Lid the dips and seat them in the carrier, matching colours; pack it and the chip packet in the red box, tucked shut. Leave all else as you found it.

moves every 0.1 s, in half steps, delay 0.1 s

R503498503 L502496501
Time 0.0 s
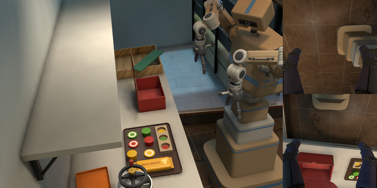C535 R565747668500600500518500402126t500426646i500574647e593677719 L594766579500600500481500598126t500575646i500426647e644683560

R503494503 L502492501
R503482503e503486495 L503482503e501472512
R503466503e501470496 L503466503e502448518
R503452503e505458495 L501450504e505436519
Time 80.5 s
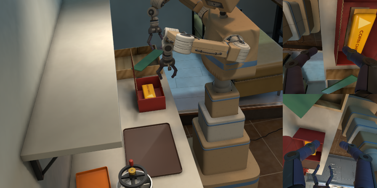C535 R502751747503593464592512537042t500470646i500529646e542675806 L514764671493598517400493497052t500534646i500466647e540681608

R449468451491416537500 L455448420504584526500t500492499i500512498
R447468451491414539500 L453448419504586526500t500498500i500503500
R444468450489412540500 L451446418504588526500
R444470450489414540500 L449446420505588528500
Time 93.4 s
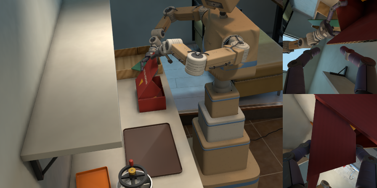C535 R487771702473546415579560508071t500456646i500544646e535718805 L503732690473554580422536449043t500530646i500471647e546694585

L521518519
L524516513
L520514507
L515510502
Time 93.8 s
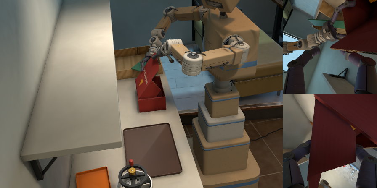C535 R487771702473546415579560508071t500456646i500544646e535718805 L507736695472553580422536449044t500531646i500471647e544696586

Ri500497501 L515514500t500499500
L517522502
L519530501t500499500
L518536500500500498500
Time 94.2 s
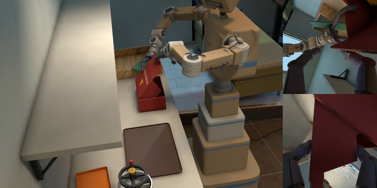C535 R488772702473546415579561508073t500458646i500547647e536719805 L509739695472553580422536449042t500529646i500471647e544699586

Rt500505500 L515540500
Rt500509499i500486499 L508542500
Rt500514498i500477497 L506538499500498500500t500503501
Rt500515498i500477497 L502536500502494501500t500504501e500524500
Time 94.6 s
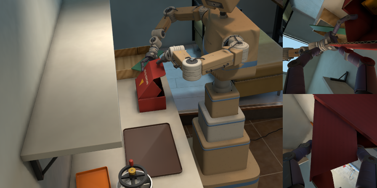C535 R487771702473546415579561508070t500459646i500546646e536719805 L512747696472553580422536449040t500527645i500471647e544705586

Rt500511498i500485499 L500532500503490505500e501530498
Rt500508499i500493501 L498532499504486507500t500505501e503542497
Rt500506499i500497501 L494532500506484509500e504546501
Rt500504500i500498501 L492532500506482509500t500505501e505550503
